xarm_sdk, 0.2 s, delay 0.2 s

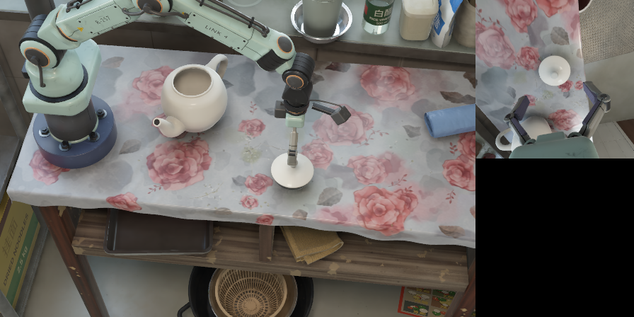R 463 -60 129, 0 0 -100, 0 -100 0, 90. Camera 475 -889 1259, -8 57 -82, 99 12 -2
arm.set_servo_cartesian([463.4, -60.4, 129.5, 180.0, -0.2, 0.1])
arm.set_gripper_position(835)

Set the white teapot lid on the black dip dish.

arm.set_servo_cartesian([463.3, -60.4, 175.8, 180.0, 0.0, 0.0])
arm.set_gripper_position(847)
